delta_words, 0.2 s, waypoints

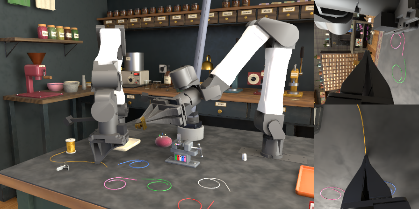R -177 307 773, 3 100 3, 18 -3 98, 0. L -48 181 732, -65 28 -71, 21 96 19, 1. Camera 1179, 0 18 98, 100 0 0

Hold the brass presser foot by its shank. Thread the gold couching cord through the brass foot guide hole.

R right 0 ccw 1 L close 1
